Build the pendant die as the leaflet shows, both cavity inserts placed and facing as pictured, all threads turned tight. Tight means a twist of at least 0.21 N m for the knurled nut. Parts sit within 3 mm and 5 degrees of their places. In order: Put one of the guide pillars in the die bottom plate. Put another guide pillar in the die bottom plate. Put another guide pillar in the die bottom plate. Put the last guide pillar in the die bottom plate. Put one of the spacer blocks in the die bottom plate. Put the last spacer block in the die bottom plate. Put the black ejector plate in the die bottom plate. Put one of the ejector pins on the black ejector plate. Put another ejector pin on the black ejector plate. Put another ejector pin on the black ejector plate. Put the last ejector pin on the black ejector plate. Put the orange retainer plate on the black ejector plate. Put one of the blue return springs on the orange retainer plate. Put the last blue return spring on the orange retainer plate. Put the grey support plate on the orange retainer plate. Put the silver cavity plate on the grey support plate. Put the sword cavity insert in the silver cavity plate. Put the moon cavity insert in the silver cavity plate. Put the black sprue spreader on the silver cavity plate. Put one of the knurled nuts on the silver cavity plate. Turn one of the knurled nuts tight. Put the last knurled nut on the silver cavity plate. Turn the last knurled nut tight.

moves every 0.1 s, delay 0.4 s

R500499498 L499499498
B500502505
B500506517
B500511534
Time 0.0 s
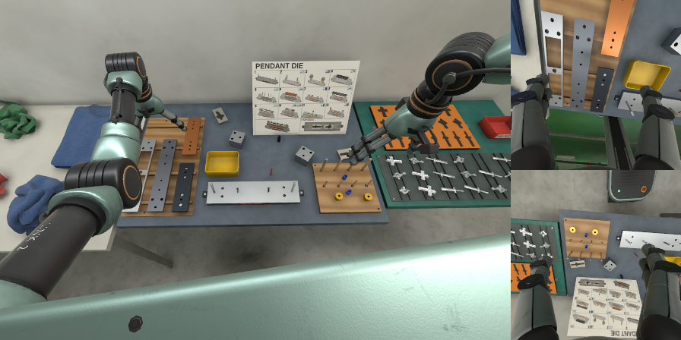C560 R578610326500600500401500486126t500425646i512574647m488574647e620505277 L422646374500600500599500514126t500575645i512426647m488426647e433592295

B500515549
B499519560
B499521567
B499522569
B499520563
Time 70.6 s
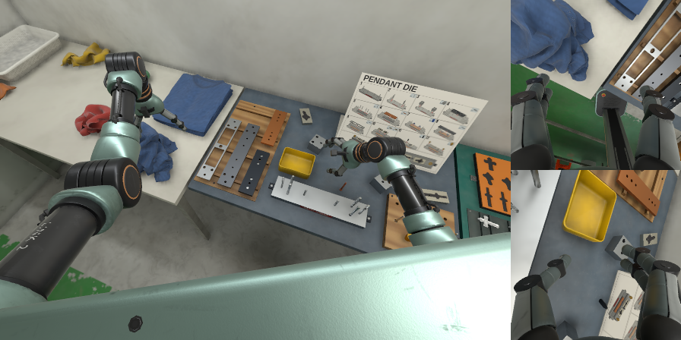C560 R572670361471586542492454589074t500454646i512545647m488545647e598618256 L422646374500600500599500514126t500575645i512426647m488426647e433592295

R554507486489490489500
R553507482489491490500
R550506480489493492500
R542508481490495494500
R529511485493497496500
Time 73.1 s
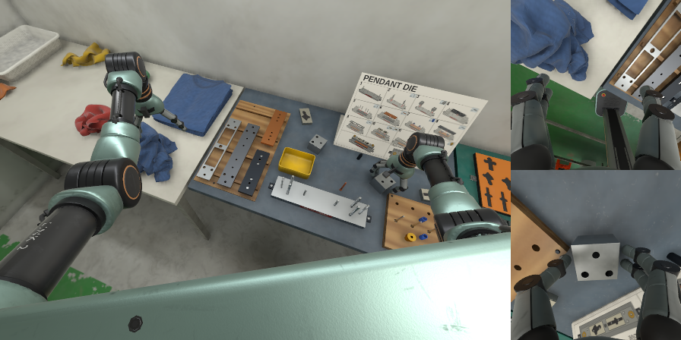C560 R626691348500600501448499585073t500454646i512545647m488545647e604607275 L422646374500600500599500514126t500575645i512426647m488426647e433592295

Rt500505500i500495500m500495500
Rt500505500i500495500m500495500
Rt500505500i500495500m500495500
Rt500502499i500498499m500498499
Rt500515497i500489498m500489498
Rt500526492i500480495m500480495
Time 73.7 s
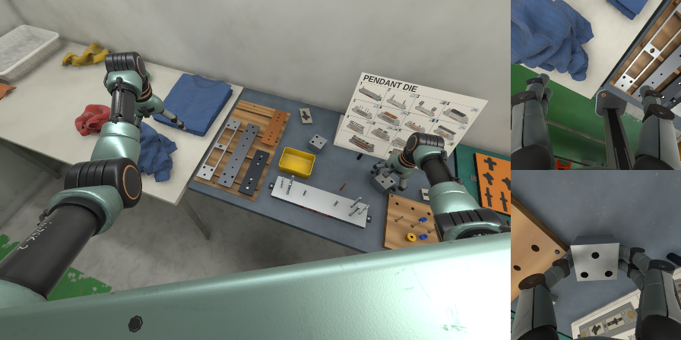C560 R626691348500600501448499585057t500463646i512537647m488537647e604607275 L422646374500600500599500514126t500575645i512426647m488426647e433592295

Rt500533489i500475494m500475494
hold
Ri500474493m500474493
hold
Rt500532489
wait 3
R499497499
hold
hold
R499489499
R498480499
R498468498501498500500
R494457494501495500500
R488456488500485500500
R482463483500475500500
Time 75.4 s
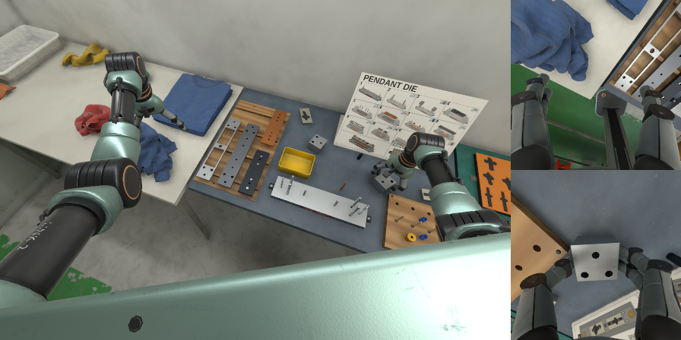C560 R625690348499600501448499585052t500466645i512534646m488534646e604607274 L422646374500600500599500514126t500575645i512426647m488426647e432592294

R481474481500470500500
R482480483500468500500
R484485485499468500500
R485487486499468500500
R485487486500467500500
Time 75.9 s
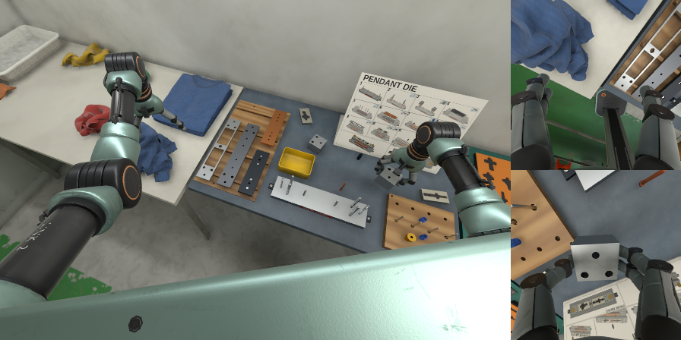C560 R620673343500600501427499568052t500466645i512534646m488534646e614603264 L422646373500600500599500514126t500575645i512426647m488426647e432592294

R485487486500467500500
R485487486500468500500
R485488486500469501500
R486487486500468500500
R486487486500467500500
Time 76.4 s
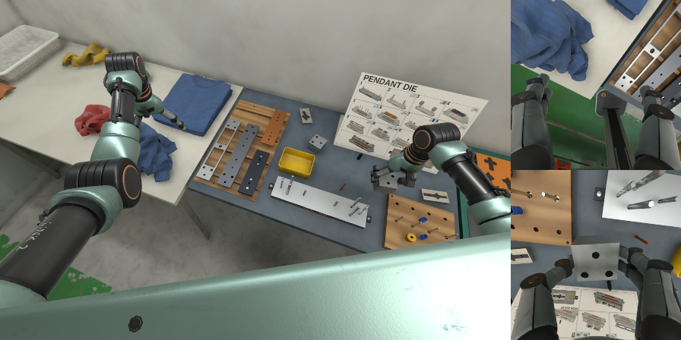C560 R612667336500600500401500513052t500466645i512534646m488534646e619600256 L422646374500600500599500514126t500575645i512426647m488426647e432592294

R485487486500468500500
R484487485500468500500
R484487485500468500500
R483487483500467500500
R482489483500470500500
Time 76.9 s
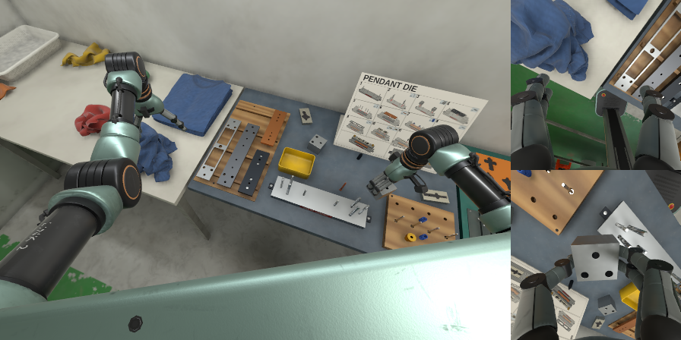C560 R604663329499600500411499454052t500466645i512534646m488534646e624595252 L422646374500600500599500514126t500575645i512426647m488426647e432592294

R482492483499474500500
R486502486499482500500
R490511491500490500500
R495510495500495500500
R498502498
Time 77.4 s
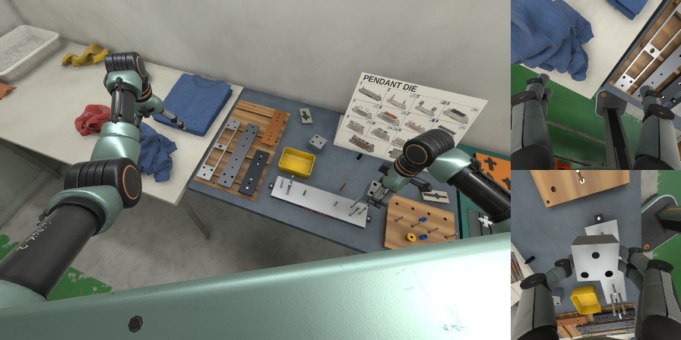C560 R596659321500600500452500412052t500466645i512534646m488534646e627590249 L422646374500600500599500514126t500575645i512426647m488426647e432592294

R500497499
hold
R499496498
hold
hold
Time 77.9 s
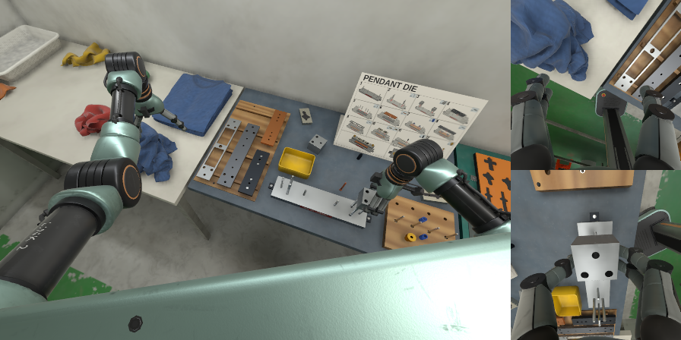C560 R593664318500600499465499406052t500466645i512534646m488534646e623597245 L422646374500600500599500514126t500575645i512426647m488426647e433592295

hold
hold
hold
R498496498
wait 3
R499496499
R499498499500500499500
R499499499
R499499499
R499498498
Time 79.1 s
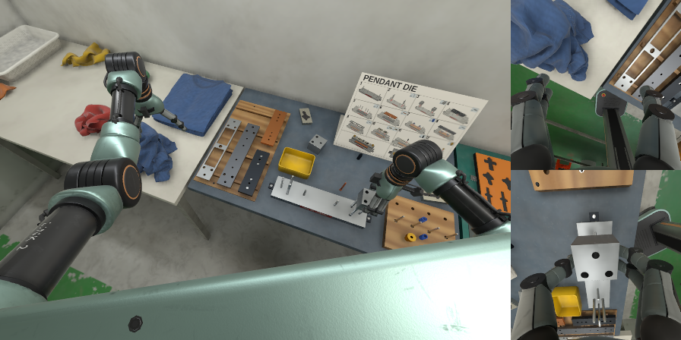C560 R592664318500600499465499406052t500466645i512534646m488534646e623597245 L422646374500600500599500514126t500575645i512426647m488426647e433592295

R498497498
R499497499
R499497499
hold
R499497498
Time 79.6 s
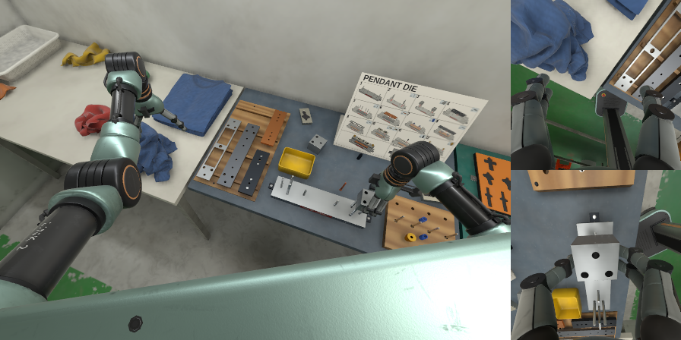C560 R593666318500600499465499406052t500466645i512534646m488534646e621599245 L422646374500600500599500514126t500575645i512426647m488426647e433592294

hold
R499497498
R499498499
R498500499
R498500499
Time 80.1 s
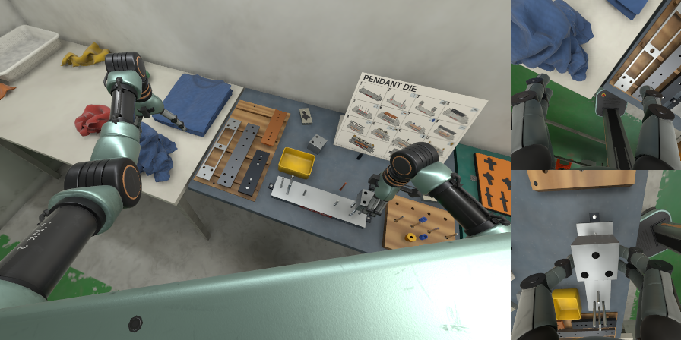C560 R593666318500600499465499406052t500466645i512534646m488534646e620600244 L422646374500600500599500514126t500575645i512426647m488426647e433592294

R499501498
R499501498
R499501498
R499500499
R499499499
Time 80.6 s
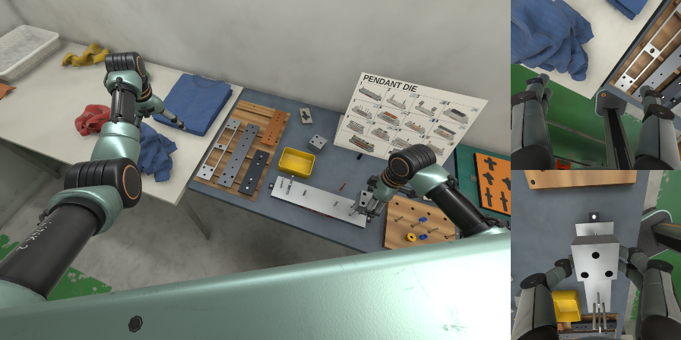C560 R592668318500600499465499406052t500466645i512534646m488534646e619602244 L422646374500600500599500514126t500575645i512426647m488426647e433592295

hold
hold
R500496499
hold
hold
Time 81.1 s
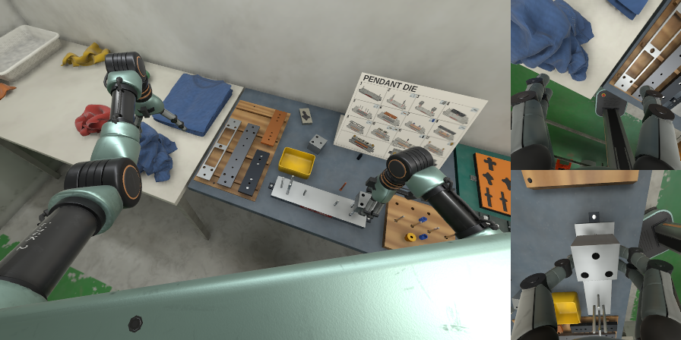C560 R593670319500600499465499406052t500466645i512534646m488534646e618603244 L422646374500600500599500514126t500575645i512426647m488426647e433592295

hold
hold
hold
R499502498
R499510499
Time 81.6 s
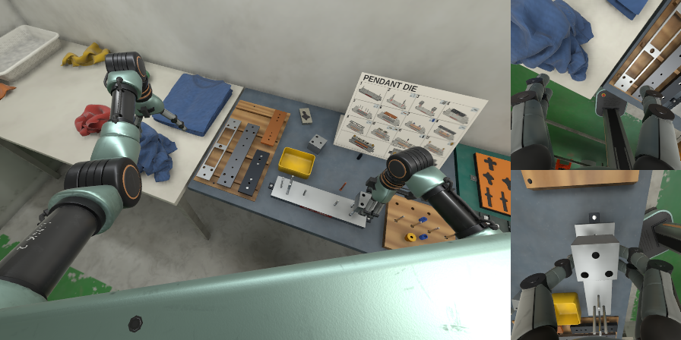C560 R593671318500600499465499407052t500466645i512534646m488534646e617603243 L422646374500600500599500514126t500575645i512426647m488426647e432592295

R499514499
R499514499
R499514498500500499500
R498513498
R498512499
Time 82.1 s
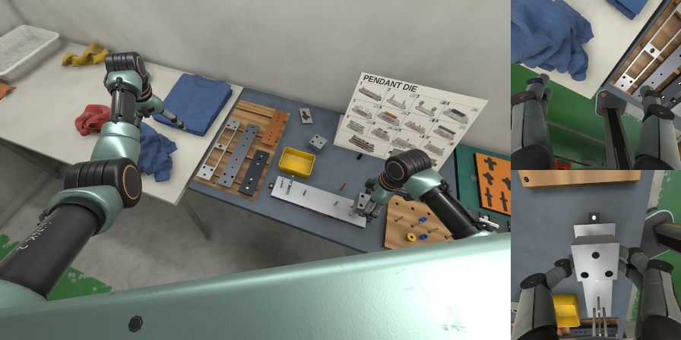C560 R593674318500600499465499406052t500466645i512534646m488534646e615605243 L422646374500600500599500514126t500575645i512426647m488426647e433592295

R499510499
R499503499
R499498498500501500500
hold
hold
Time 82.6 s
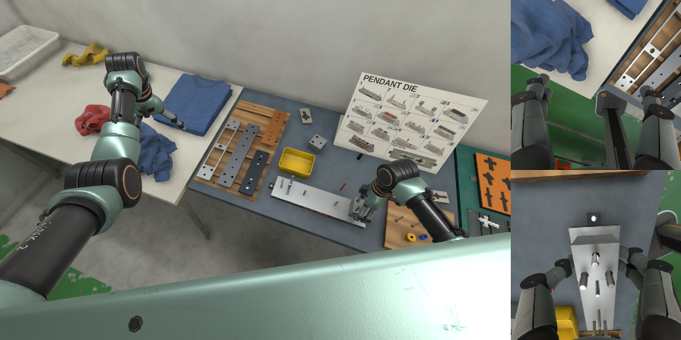C560 R592684318501600498465499407052t500466645i512534646m488534646e608612242 L422646374500600500599500514126t500575645i512426647m488426647e433592295

R499498499t500517496i500487498m500487498
Rt500501500i500500501m500500501
Rt500498500i500501500m500501500
Rt500497500i500502500m500502500
Rt500497499i500503499m500503499
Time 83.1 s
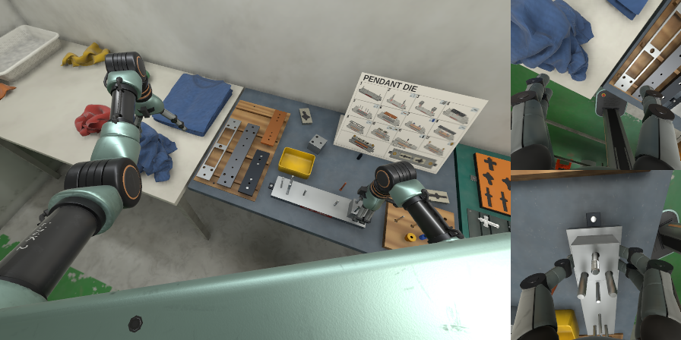C560 R593686318501600498464499407052t500466645i512534646m488534646e607612242 L422646374500600500599500514126t500575645i512426647m488426647e433592295

Rt500492500i500508500m500508500
Rt500491500i500508500m500508500
Rt500493500
Rt500497500
hold
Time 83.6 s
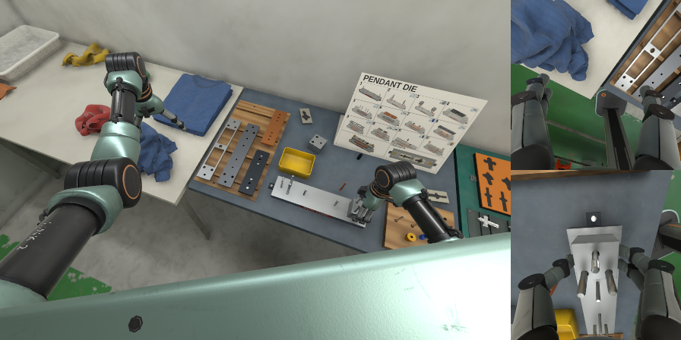C560 R593685319501600499464499407058t500462645i512537647m488537647e607613242 L422646374500600500599500514126t500575645i512426647m488426647e433592295

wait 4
R500499499
hold
hold
hold
R500487499
R502475498
R513471494
R525472489
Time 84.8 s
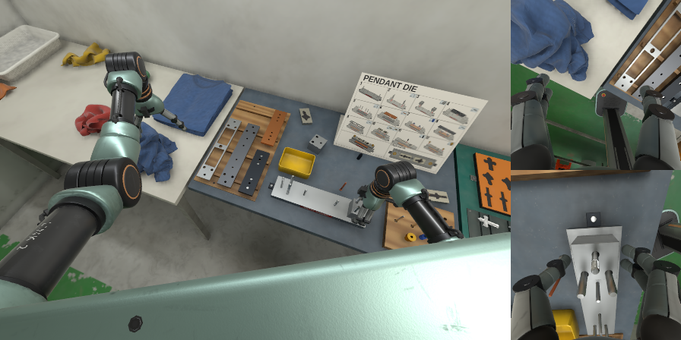C560 R593686319501600498464499407074t500454645i512545647m488545647e607612242 L422646374500600500599500514126t500575645i512426647m488426647e433592295

R534479485
R539487485
R541492492
R539494502
R522497517
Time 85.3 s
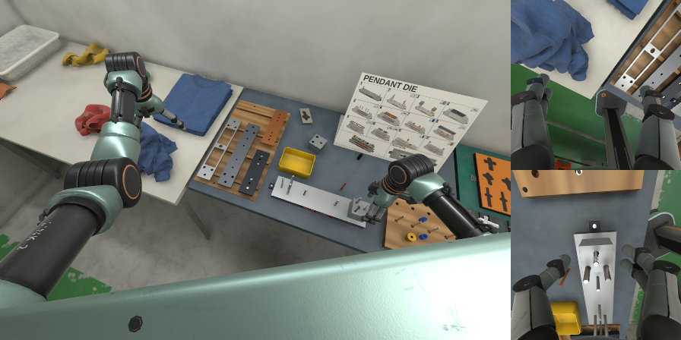C560 R599675316501600499464499407074t500454645i512545647m488545647e621600242 L422646374500600500599500514126t500575645i512426647m488426647e433592295

R500499529
R484501537
R476503541
R477508535
R483514523
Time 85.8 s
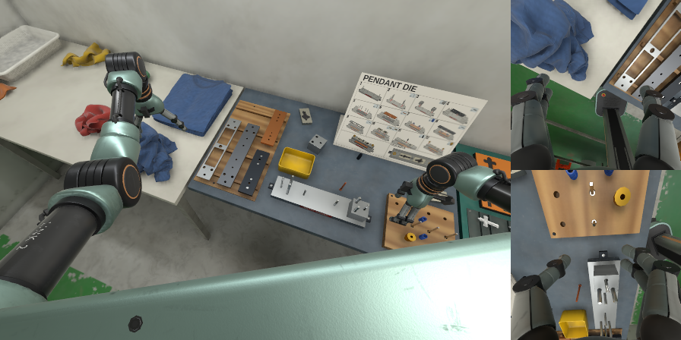C560 R617671316501600498464499407074t500454645i512545647m488545647e634578247 L422646374500600500599500514126t500575645i512426647m488426647e433592295

R490513511
hold
hold
hold
hold
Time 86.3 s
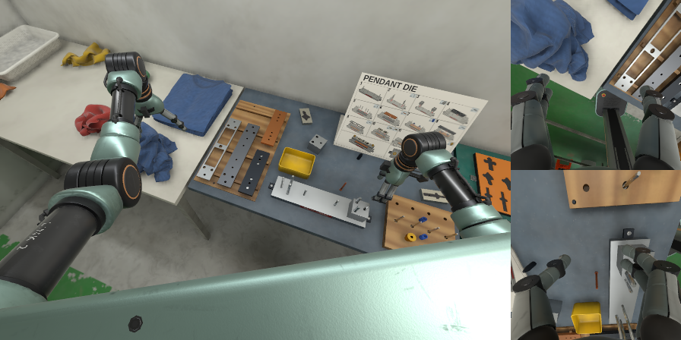C560 R608675335500600498464498407074t500454645i512545647m488545647e614606256 L422646374500600500599500514126t500575645i512426647m488426647e433592295

B501500506
B504501521
B508502539
B510502552
B512503562
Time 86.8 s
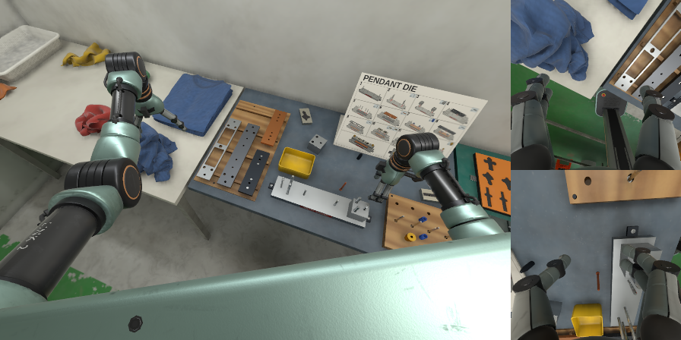C560 R608677336501600498464499407074t500454645i512545647m488545647e611608257 L422646374500600500599500514126t500575645i512426647m488426647e433592295

B512503564
B511503558
B509502548
B506501532
B502500514
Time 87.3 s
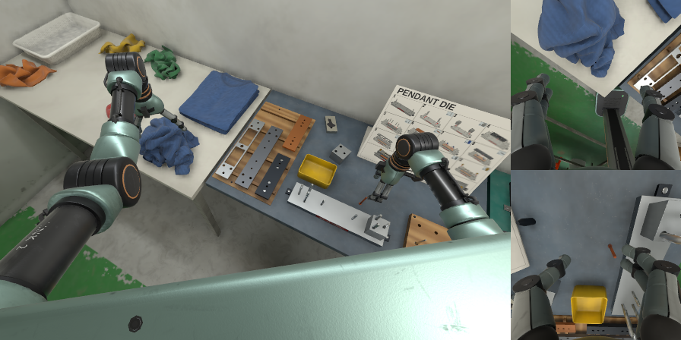C560 R607677336501600498464499407074t500454645i512545647m488545647e611608257 L422646374500600500599500514126t500575645i512426647m488426647e432592295

hold
hold
hold
hold
hold
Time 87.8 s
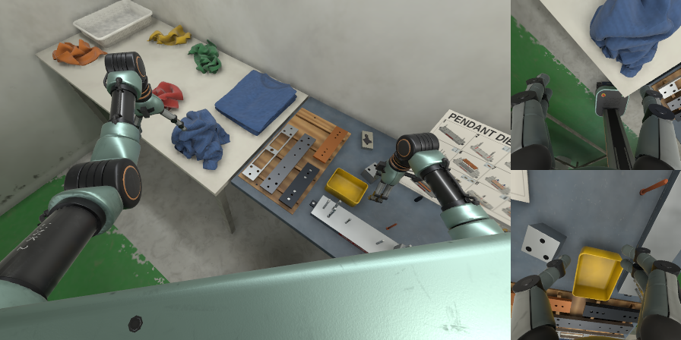C560 R608677335501600498464499407074t500454645i512545647m488545647e613608256 L422646373500600500599500514126t500575645i512426647m488426647e434592294

R504500509500506500500
R510501520500513500500
R513502528500521500500
R515503532501527500500
R516504536501531500500
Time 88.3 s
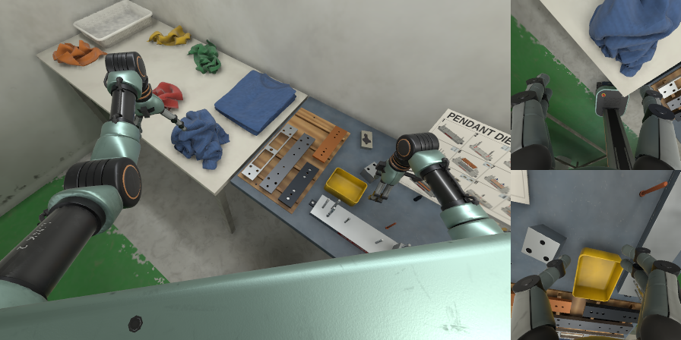C560 R608677336501600498464499407074t500454645i512545647m488545647e612608257 L422646374500600500599500514126t500575645i512426647m488426647e433592295

R515505535501530500500
R511507527501521500500
R507508517501512499500
R504504507501505499500
R501500501
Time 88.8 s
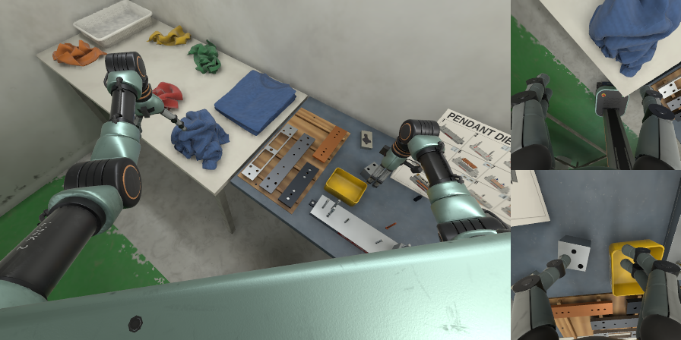C560 R615679351499600498430498429074t500454645i512545647m488545647e604608273 L422646374500600500599500514126t500575645i512426647m488426647e433592295

hold
hold
R499509498
R499519498
R498521498500499500500
